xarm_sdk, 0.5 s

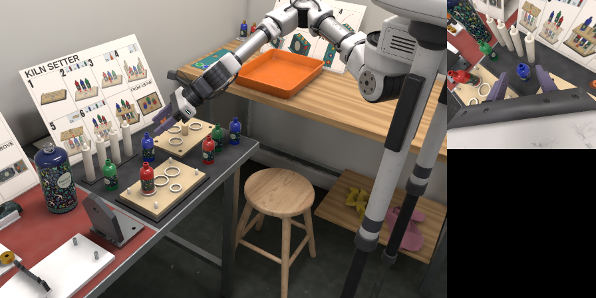R 720 363 922, 43 64 -64, 83 -56 0, 58. Camera -136 999 1564, 56 -60 -57, -72 -69 3
arm.set_servo_cartesian([719.9, 362.6, 921.8, 179.6, -50.3, 56.4])
arm.set_gripper_position(447)

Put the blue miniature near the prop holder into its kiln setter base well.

arm.set_servo_cartesian([725.3, 371.4, 899.4, 179.5, -50.3, 56.3])
